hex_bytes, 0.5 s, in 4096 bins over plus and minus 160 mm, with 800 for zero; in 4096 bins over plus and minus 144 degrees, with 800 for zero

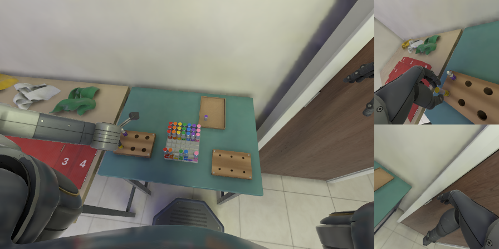R 466 337 298, 0 100 0, 12 0 99, 96, tips 15 -12 123, 21 106 124, 4 106 125, -13 107 122, -28 104 102. L -288 596 281, 1 100 -1, 74 -1 -67, 23, tips 14 -28 124, 23 -66 125, 6 -66 125, -10 -40 66, -22 -39 59. Base. Head 7 59. Camera 1547, 0 86 51, 100 0 0

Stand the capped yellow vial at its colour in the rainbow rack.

8047FE7FE8008008000008008008008008008008008008008008008008008008007F57FA8378087FF800E678057A1800800864801801865800800800800800800800800800800800800
